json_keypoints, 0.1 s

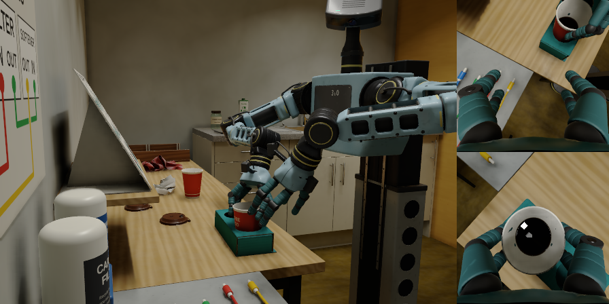R 393 55 90, 34 31 -89, 67 -74 0, 64, tips 19 -39 131, 19 41 131, -19 39 131, -19 -38 131. L 401 248 161, 24 -44 -86, -88 -47 0, 99, tips 18 58 131, 19 -58 131, -19 -58 131, -19 58 131. Base. Camera 751 1012 415, -30 -94 -15, -95 30 1
{"right": {"points": [352.8, 18.2, 196.9, 365.1, 86.2, 90.2, 421.5, 24.1, 90.1], "thumb": [18.7, -38.8, 130.6], "index": [18.6, 41.4, 131.0], "middle": [-18.6, 38.9, 130.9], "ring": [-18.6, -37.7, 130.7]}, "left": {"points": [372.9, 301.4, 264.9, 348.8, 220.0, 161.2, 454.0, 276.2, 161.2], "thumb": [18.2, 57.7, 130.9], "index": [18.6, -57.8, 130.9], "middle": [-18.6, -57.9, 130.9], "ring": [-18.6, 57.5, 131.0]}, "base": [0.0, 0.0, 0.000]}

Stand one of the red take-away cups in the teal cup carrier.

{"right": {"points": [352.7, 18.0, 197.0, 360.6, 91.0, 90.3, 426.0, 18.9, 90.2], "thumb": [18.7, -49.3, 130.6], "index": [18.6, 51.9, 131.0], "middle": [-18.6, 49.4, 130.9], "ring": [-18.6, -48.8, 130.8]}, "left": {"points": [373.0, 301.1, 265.0, 348.7, 219.8, 161.2, 454.2, 276.1, 161.3], "thumb": [18.2, 58.2, 130.4], "index": [18.6, -58.4, 130.6], "middle": [-18.6, -57.6, 130.6], "ring": [-18.6, 57.6, 130.8]}}
